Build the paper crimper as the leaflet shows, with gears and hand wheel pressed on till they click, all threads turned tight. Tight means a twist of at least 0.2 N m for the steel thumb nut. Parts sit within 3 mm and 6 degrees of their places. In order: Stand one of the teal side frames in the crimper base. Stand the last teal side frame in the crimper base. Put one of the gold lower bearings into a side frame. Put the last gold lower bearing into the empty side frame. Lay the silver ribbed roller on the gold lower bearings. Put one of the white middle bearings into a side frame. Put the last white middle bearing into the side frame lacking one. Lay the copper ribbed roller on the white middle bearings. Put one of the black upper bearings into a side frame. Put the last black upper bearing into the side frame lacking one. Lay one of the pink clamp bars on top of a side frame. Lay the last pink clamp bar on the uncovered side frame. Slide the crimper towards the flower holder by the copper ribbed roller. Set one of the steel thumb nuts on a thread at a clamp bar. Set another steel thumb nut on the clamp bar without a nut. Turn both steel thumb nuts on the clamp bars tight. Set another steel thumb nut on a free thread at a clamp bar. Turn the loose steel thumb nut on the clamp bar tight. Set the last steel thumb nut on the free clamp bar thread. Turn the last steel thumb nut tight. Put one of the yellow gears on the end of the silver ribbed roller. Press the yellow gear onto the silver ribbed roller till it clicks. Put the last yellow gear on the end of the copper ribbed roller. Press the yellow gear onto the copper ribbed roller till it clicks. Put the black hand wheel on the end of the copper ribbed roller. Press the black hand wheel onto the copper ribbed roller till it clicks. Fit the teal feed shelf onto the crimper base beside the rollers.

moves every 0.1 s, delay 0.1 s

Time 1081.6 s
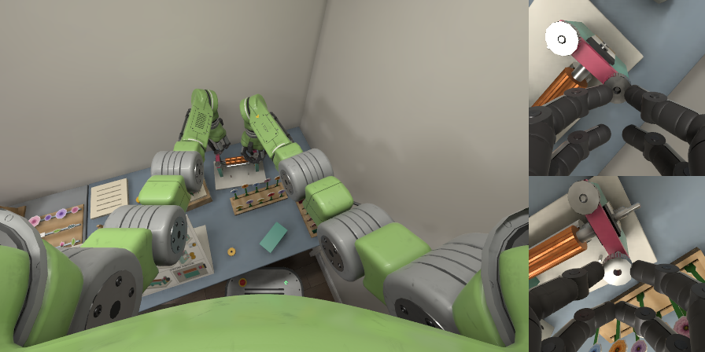C562 R488689370496600494596502471018t518484646i518518646m482504645r482493645e520607305 L450693385500600500428500569008t519513646i518489646m482488646r482513646e449611309 E500562

Ri502486495 L502502488500560500500
Ri502486495 L500503488500560500500e500499493
Ri502486495 L498503487500560500500
Ri502486495 L497503488500560500500
Ri502486495 L496502490500553500500
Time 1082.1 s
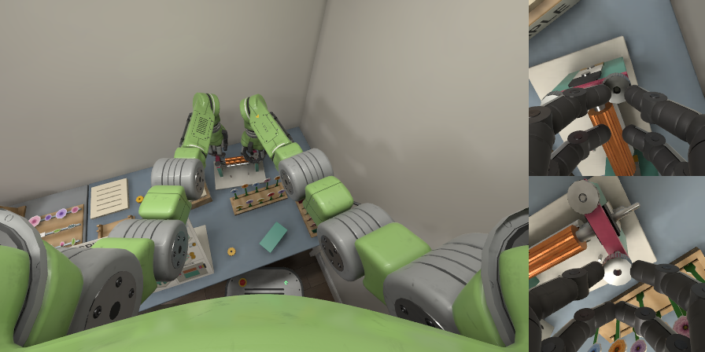C562 R488689371496600494596502471018t518484646i518518646m482504645r482493645e520607306 L451693381500600501528499596009t519513646i518488646m482488646r482513646e449612305 E500562

Ri502486495 L495500493499541500500
Ri502486495 L497498496499516500500i500493502
Ri502486495 L501497499500488500500i500494502
Ri502486495 L504496503500464500500i500502499
Ri502486495 L505497505500448500500i500505498
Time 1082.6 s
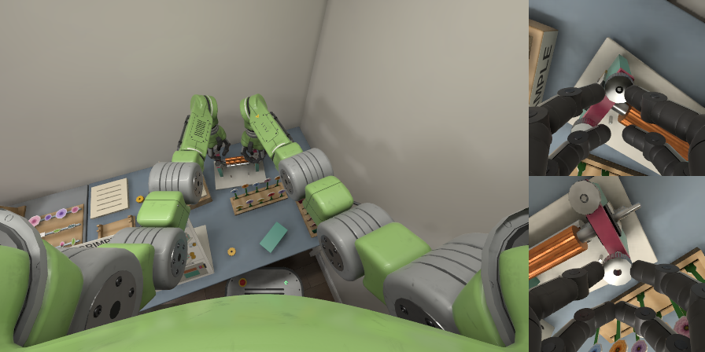C562 R488689370497600494596502471018t518484646i518518646m482504645r482493645e521607305 L450692378500600500568500573015t519513646i518482649m482488646r482513646e449612302 E500562

Ri502486495 L504498507500441500500
Ri502486495 L502499508500439500500
Ri502486495 L499499508500439500500
Ri502486495 L497499508500439500500
Ri502486495 L496499506500438500500
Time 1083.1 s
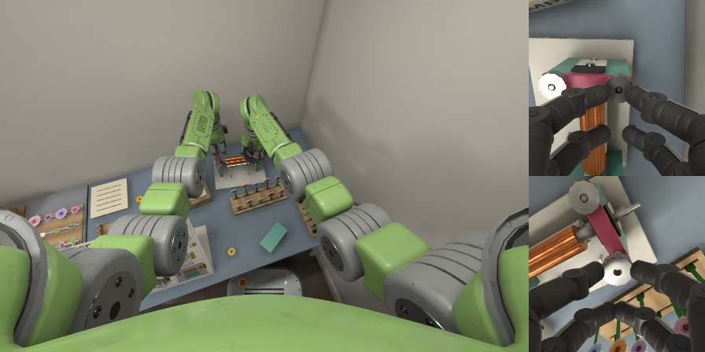C562 R488689370496600494596502471018t518484646i518518646m482504645r482493645e520607305 L451692383500600500472500596011t519513646i518486647m482488646r482513646e450612307 E500562

Ri502486495 L494498505500439500500
Ri502486495 L493498503500439500500
Ri502486495 L492498501500439501500
Ri502486495 L492498499500439501500
Ri502486495 L491499497500439500500
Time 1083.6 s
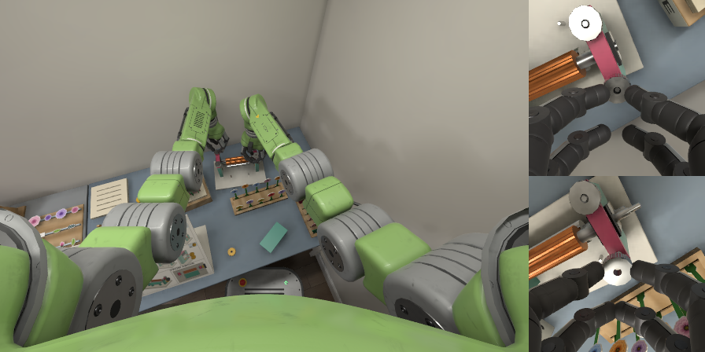C562 R488689370496600494596502471018t518484646i518518646m482504645r482493645e521607305 L447692386500600500400500506010t519513646i518486647m482488646r482513646e448612310 E500562

Ri502486495 L493499496501447500500
Ri502486495 L495499495500458500500
Ri502486495 L497499496500474500500
Ri502486495 L499499498500489500500
Ri502486495
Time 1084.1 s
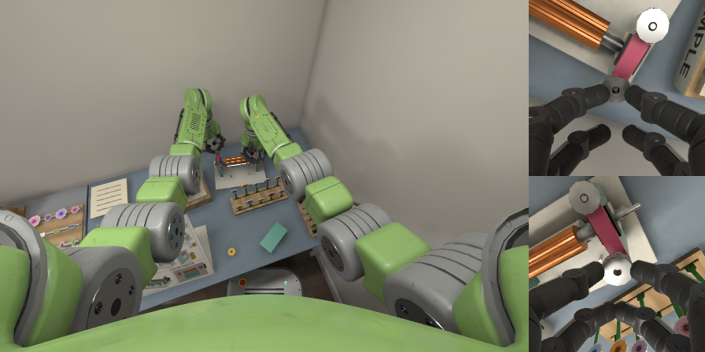C562 R488689370497600494596502471018t518484646i518518646m482504645r482493645e521607305 L444692385500600500422500438010t519513646i518486647m482488646r482513646e447614309 E500562

Ri502486495
Ri502486495
Ri502486495
Ri502486495
Ri502486495 L501497498
Ri502486495
Ri502486495
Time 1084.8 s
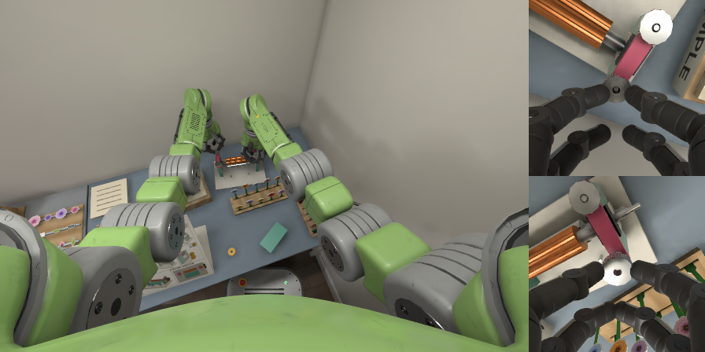C562 R488689370497600494596502471018t518484646i518518646m482504645r482493645e521607305 L444692385500600500423500436010t519513646i518486647m482488646r482513646e447614309 E500562

Ri502486495
Ri502486495
Ri502486495 L500499497500496500500
Ri502486495 L499500496500486500500
Ri502486495 L498501495500473500500
Ri502486495 L498501493500460500500
